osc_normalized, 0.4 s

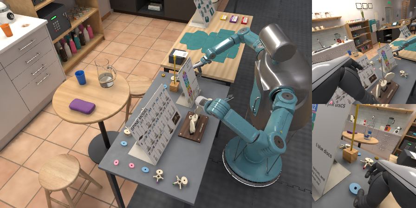R 523 -364 764, 5 44 -90, 99 -11 0, 23, tips 16 20 106, 17 74 107, 6 43 74. L 490 306 1115, -21 -43 -88, -81 58 -8, 69, tips 15 11 123, 15 -103 125, 6 -43 74. Base. Camera 607 1154 1988, 11 -69 -71, -99 -12 -4

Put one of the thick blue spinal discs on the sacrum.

[0.003, 0.013, -0.032, -0.004, -0.006, -0.006, 0.51, 0.000, 0.000, 0.000, 0.000, 0.000, 0.000, 0.000, 0.000, 0.000, 0.000, 0.000, 0.000, 0.000, 0.000, 0.000, -0.44, 0.000, 0.000, 0.000, 0.000, 0.000, 0.000, 0.000, 0.000, 0.000, 0.000, 0.000, 0.000]
